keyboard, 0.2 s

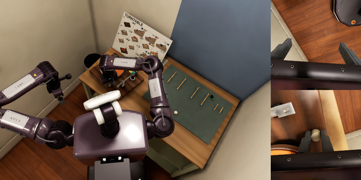R -107 1224 691, 0 100 0, -82 0 -57, 22. L -381 1105 539, 0 100 0, 43 0 -90, 110. Base. Camera 1293, 5 88 47, 100 -6 0

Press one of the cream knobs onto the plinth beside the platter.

R> x10
